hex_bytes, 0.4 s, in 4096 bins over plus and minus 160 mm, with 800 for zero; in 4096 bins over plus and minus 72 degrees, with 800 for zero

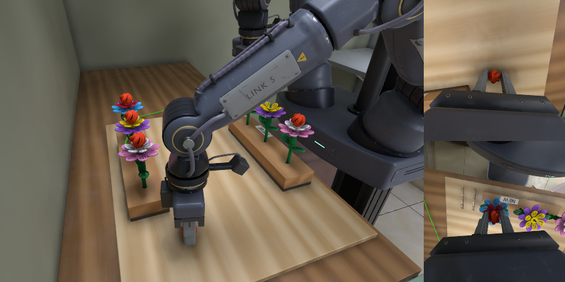R 118 251 715, 10 99 7, 59 0 -81, 26. L -34 405 334, 0 100 0, 11 0 -99, 29. Base. Camera 432, 1 53 85, 100 -2 0

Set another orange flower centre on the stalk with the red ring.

7FC7F4824800800800C687FD7FC802800800800C58800800800
